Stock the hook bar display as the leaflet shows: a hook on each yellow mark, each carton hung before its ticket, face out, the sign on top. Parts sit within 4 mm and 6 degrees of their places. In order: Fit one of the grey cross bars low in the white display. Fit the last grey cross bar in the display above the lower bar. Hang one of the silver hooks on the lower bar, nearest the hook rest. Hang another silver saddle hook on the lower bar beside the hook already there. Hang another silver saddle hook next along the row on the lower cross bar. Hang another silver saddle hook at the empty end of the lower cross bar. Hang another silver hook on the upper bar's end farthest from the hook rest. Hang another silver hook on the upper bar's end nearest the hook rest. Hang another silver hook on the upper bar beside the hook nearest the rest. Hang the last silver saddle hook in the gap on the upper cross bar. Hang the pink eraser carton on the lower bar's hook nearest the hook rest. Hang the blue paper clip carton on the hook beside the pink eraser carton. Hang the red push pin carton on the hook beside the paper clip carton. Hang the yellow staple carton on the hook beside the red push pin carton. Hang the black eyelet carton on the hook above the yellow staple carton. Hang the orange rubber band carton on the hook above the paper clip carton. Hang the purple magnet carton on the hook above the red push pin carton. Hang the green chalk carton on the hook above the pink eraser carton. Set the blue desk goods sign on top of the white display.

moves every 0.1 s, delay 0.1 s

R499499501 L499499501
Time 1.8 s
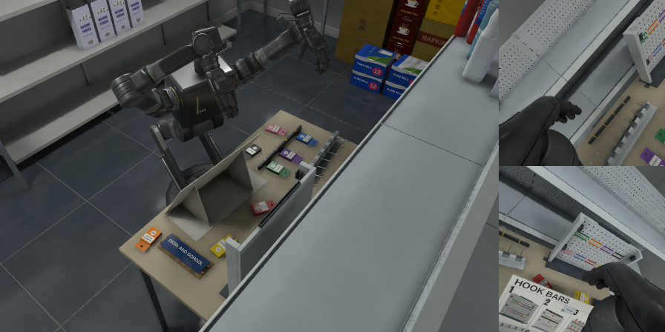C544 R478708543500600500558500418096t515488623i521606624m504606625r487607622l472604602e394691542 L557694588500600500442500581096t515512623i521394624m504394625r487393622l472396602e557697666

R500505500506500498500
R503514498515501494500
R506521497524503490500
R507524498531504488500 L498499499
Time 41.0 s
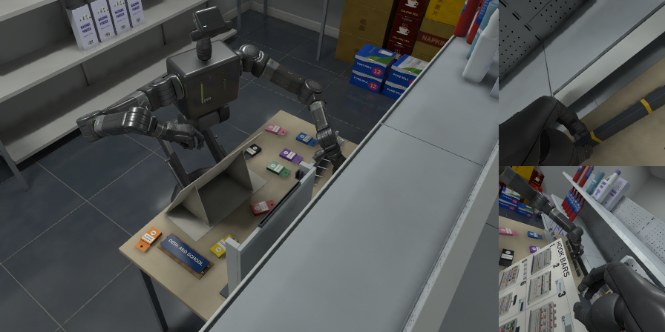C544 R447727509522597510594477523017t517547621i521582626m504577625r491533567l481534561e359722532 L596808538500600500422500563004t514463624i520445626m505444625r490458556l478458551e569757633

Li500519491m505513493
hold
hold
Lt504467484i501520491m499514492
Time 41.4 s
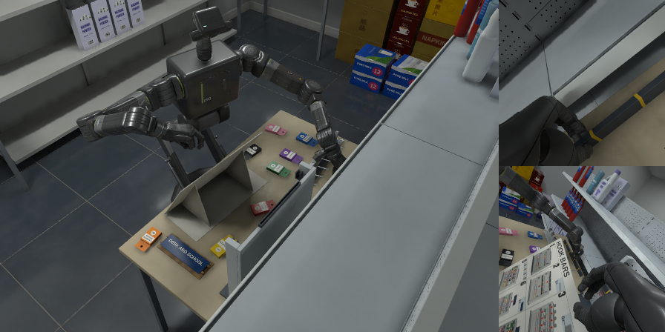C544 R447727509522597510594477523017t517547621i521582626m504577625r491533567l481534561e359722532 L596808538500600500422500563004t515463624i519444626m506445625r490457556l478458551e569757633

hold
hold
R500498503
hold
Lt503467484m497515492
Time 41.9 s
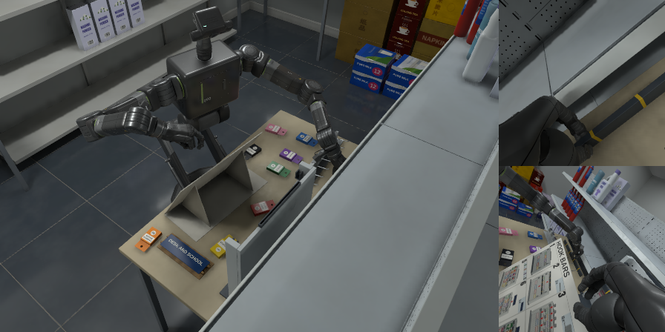C544 R447727509521597510594477523017t517547621i521582626m504577625r491533567l481534561e359722533 L596808538500600500422500563004t515464624i519445626m508445625r490457556l478458551e569757633

hold
hold
R512494508501500495500 L500487501
R524489516501501490500 L499475501500500501500
R536484524500502484500 L494462503500501506500
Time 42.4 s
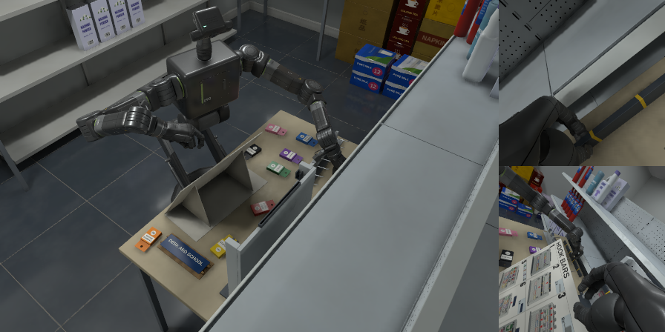C544 R449726510524597511594475523017t517547621i521582626m504577625r491533567l481534561e359723533 L596807538500600500422500563004t514464624i519445626m508445625r490457556l478458551e569757633

R542480528500502481500 L487459506501501513500
R545479530501502479500e504498499 L481454507501501517500
R546480530501502479500 L476454508501501520500
R545480529501502479500 L474455508501501520500t503467484m497516491
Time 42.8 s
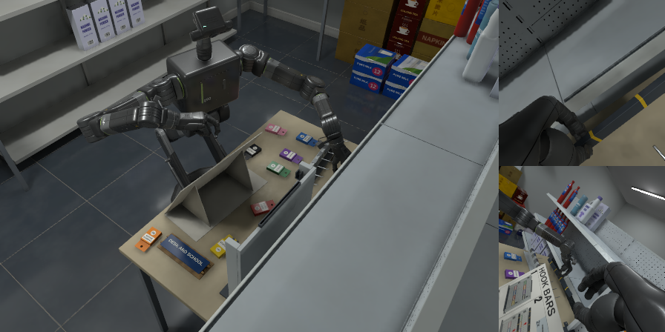C544 R465719519545589510586453520017t517547621i521582626m504577625r491533567l481534561e360723532 L591792539486599501423488563004t514464624i519445626m508445625r490457556l478458551e571751633

R544481528501502479500 L473458509502500521500
R543481527501502480500 L472461509502500521500
R541482527501502481500e518495489 L471464510502500521500e502488498
R541483527500502481500e521493488 L469467511502499521500
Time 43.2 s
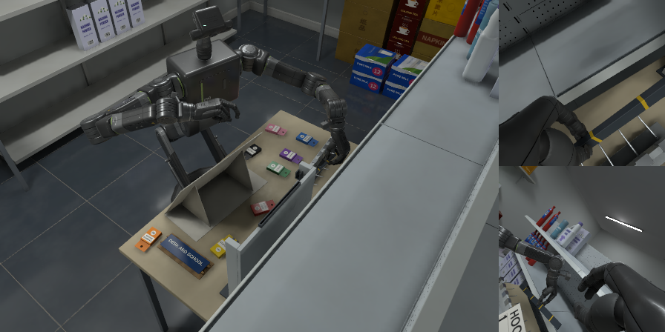C544 R484711530568573510571432517017t517547621i521582626m504577625r491533567l481534561e364722529 L580775542459591503430467563004t514464624i519445626m508445625r490457556l478458551e572745632

R539484525500502482500e524490489 L470470511502498520500t503467484m497517490
R534485522501501484500e523486490 L468473510503498520500e499498499
R527487518501501487500e520480494 L468477510503498520500
R515492511500501492500 L468480509504498520500i501520491m500514492
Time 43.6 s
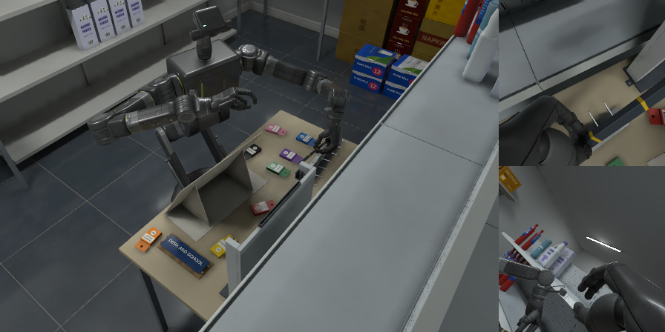C544 R500705539583555509553417516017t517547621i521582626m504577625r491533567l481534561e373718524 L567763546436577504441447561004t513463624i518445626m505445625r490457556l478458551e573742633

L469481509504498520500
R500499501 L468483508505498520500
L468485507505498520500i499516493m497519489
L470486505505497520500i499513494m496521488
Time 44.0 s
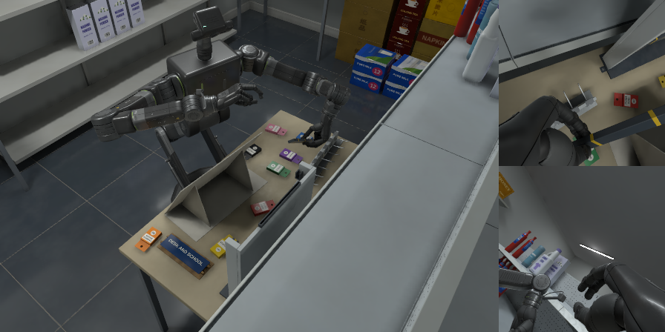C544 R504703542587549508547413515017t517547621i521582626m504577625r491533567l481534561e376714524 L553755550417556505456430556003t511463624i522447625m509443625r490457556l478458551e572745632

L472487505506497520500t509468485i499511495
L473487504507498519500t511468485i498509496m499520489
L473487502507498519500
L475487500507498519500t511468484m501518490
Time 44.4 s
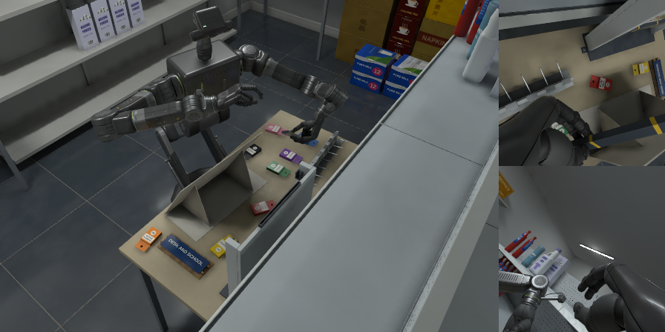C544 R504703542587549508547413515017t517547621i521582626m504577625r491533567l481534561e376714524 L541749551405532506475416548003t509462623i524447625m504442626r490457556l478458551e571749631

L477488499507498519500t511468485i497512495m502516492
L478487498508498519500i497514494m504512494
L480486497508499519500i497516493m505510495
L481485495508499519500m503513493
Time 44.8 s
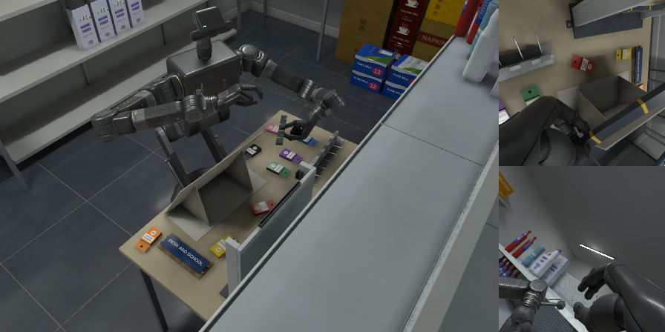C544 R504703541587549508547413515017t517547621i521582626m504577625r491533567l481534561e376714524 L532744551400506504496408539004t513462624i524444626m502443625r490457556l478458551e568753628

L482485494508499518500t507470485i495515494m500519490
L483484493509499518500i495512495m500522488
L485482493509500519500t509470485m498523487
L487481491509500519500i496514494m496524486
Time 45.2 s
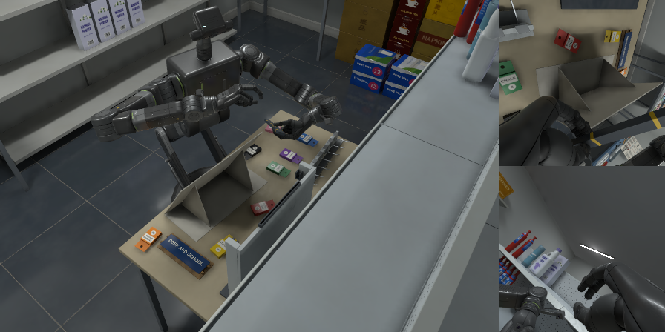C544 R504703541587549508547413515017t517547621i521582626m504577625r491533567l481534561e376714524 L525737548402480502520406528003t512461623i525445626m509441626r490457556l478458551e565757624

L488481490508500518500m500520489
L488479489508500518500i495516494m501518491
L489478489508501518500
L491477488509501519500
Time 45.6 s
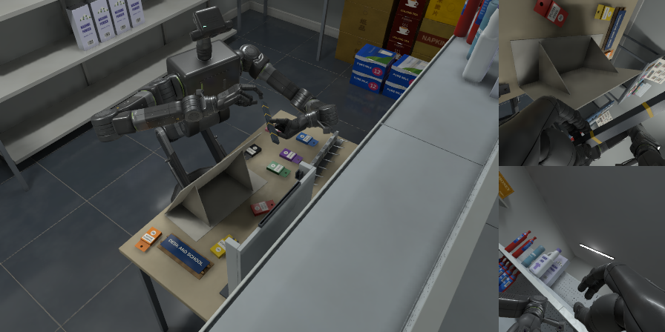C544 R504703541587549508547413515017t517547621i521582626m504577625r491533567l481534561e376714524 L520729543410456499543411517004t513462624i526444626m504443626r490457556l478458551e561760620

L491477487509501519500t508469485i495518493m505511495
L492476486508501519500i495520491
L493474486507502518500m504511494
L495477488506502515500m501516491
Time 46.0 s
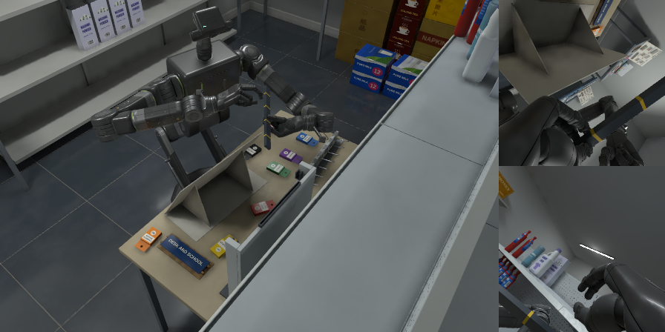C544 R504703541587549508547413515017t517547621i521582626m504577625r491533567l481534561e376714524 L517719537424435493565424506004t516462624i526443627m504443626r490457556l478458551e555762614

L496480491505501512500i493515494m500519489
L498488495504500508500
Lm502517491
Li494517492m501518490
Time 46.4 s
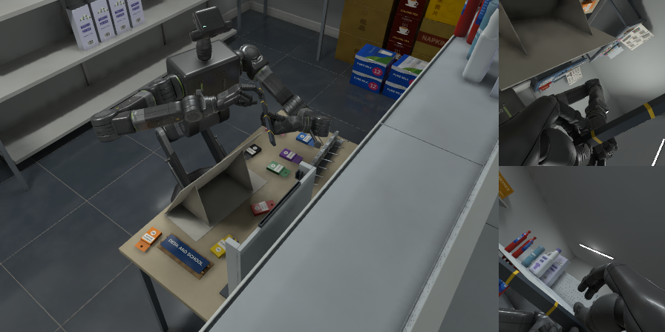C544 R504703541587549508547413515017t517547621i521582626m504577625r491533567l481534561e376714524 L515711533436424489577436499004t515462624i527444626m504442626r490457556l478458551e551762610

Li494519492m501517491
Lm504513494
hold
hold
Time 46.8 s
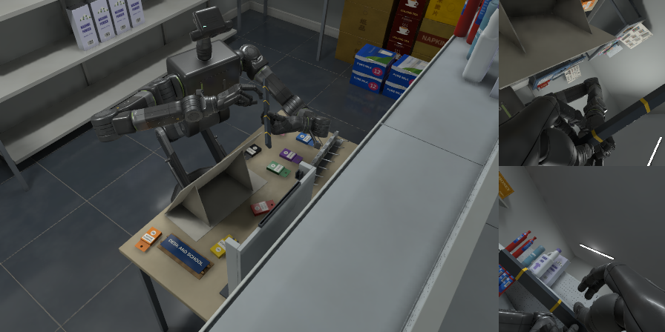C544 R504703541587549508547413515017t517547621i521582626m504577625r491533567l481534561e376714524 L516711533437423489578437499004t516463624i529445626m501444625r490457556l478458551e551762610

L500498503i490515493m502516491e503498501
Le503498502
Li491517492m502517490
Li495522490m504514492
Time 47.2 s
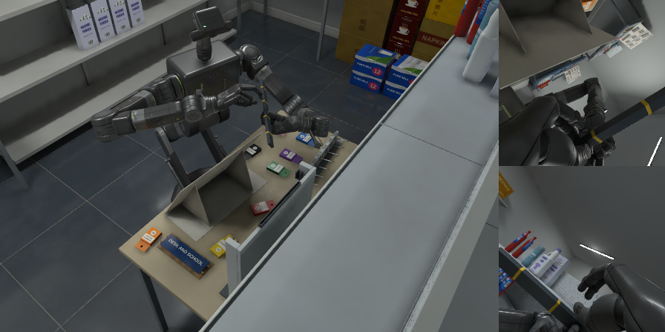C544 R504703541587549508547413515017t517547621i521582626m504577625r491533567l481534561e376714524 L516711533437423489577437499004t515462624i524443627m501444625r490457556l478458551e552762610

Lt503470485i497524489m504511494
hold
R503499506 Lt498470485
R506500508501503501500 Lt498469485i494521491m500514493
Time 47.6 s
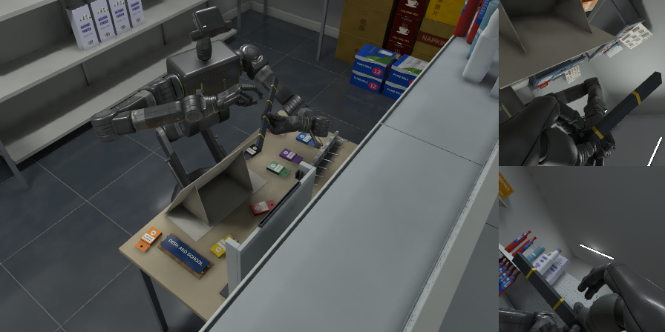C544 R504703541587549508547413515017t517547621i521582626m504577625r491533567l481534561e376714524 L516711533437423489577437499003t520463624i526443626m505445624r490457556l478458551e552762610

R505500506501506501500 Li493518492m499516491
R504500503501509501500
R505501502502511502500 Li501522490m501515492
R506502502502511502500 Li501524489m504511495
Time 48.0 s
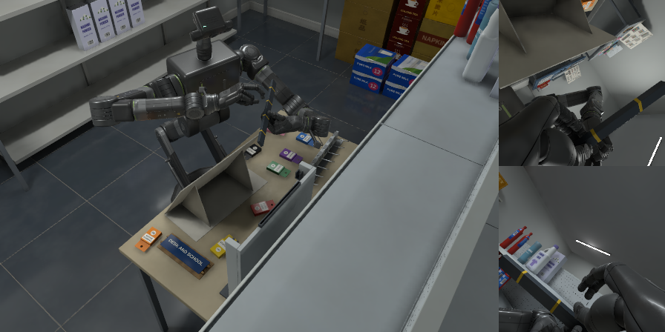C544 R506703543587549503549413511017t517547621i521582626m504577625r491533567l481534561e376699529 L516711533437423489577437499003t515462624i518443626m501446624r490457556l478458551e552762610

R507502502502511502500
R507502504502511502500 Lt501469485i497521490m504512494
R507502505501511502500
R507502505501510503500 Lt500469485i496520491m501514492
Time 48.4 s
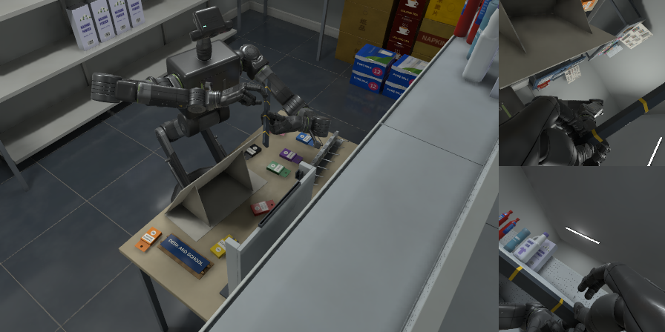C544 R509704543585551492552414500017t517547621i521582626m504577625r491533567l481534561e380682537 L516711533437423489577437499004t516463624i523444626m504445625r490457556l478458551e552762610

R508502505502509502500 Li494517493m499517491
R509505503501507501500 Li494514494m498519490
R510510502500505501500
R510513500500502501500 Lt507469486i496515493m496520489
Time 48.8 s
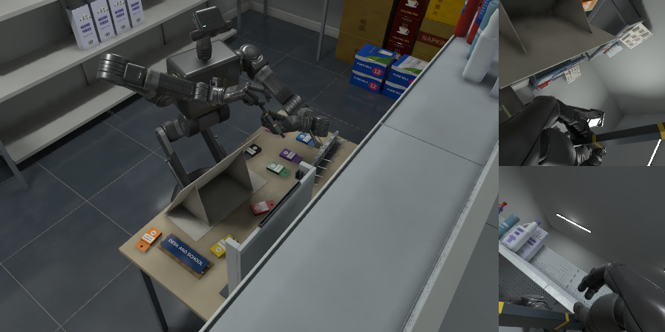C544 R511706544583554483553416492017t517547621i521582626m504577625r491533567l481534561e387671545 L516711533437423489577437499003t511463624i524447626m509442626r490457556l478458551e552762610

R509512501t500499501
R505508501t499497502
Lt511470486i498515493m495521488
R500500501t498496501
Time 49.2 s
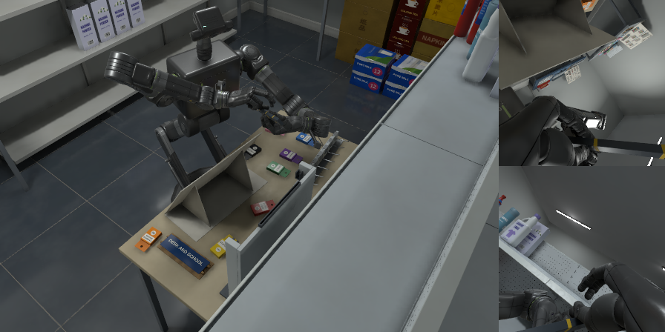C544 R515711543582555482554416491016t517548621i521582626m504577625r491533567l481534561e394670544 L516711533437423489577437499003t508462623i521447625m509441626r490457556l478458551e552762610

Rt498497500 Lt513470486m495522488
Rt497495500 Lt513469485i496512494m495522487
Rt500500499i500490500m500493502
Rt501499501i502493502m500487496 Lt515469485i495511495m496523487
